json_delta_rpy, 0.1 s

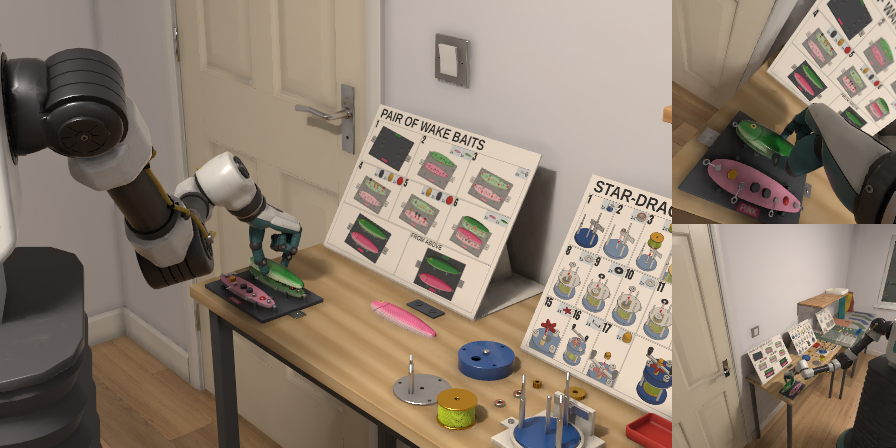R 539 -475 49, 1 0 -100, 44 -90 0, 15, tips 15 26 124, 15 67 125, 7 45 62, -10 42 56, -22 41 51. Base. Camera -1195 -222 837, 91 -19 -38, -22 -98 -2

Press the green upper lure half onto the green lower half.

{"arm": {"position": {"x": -0.1, "y": -0.1, "z": -1.8}, "grip": 0.00}}
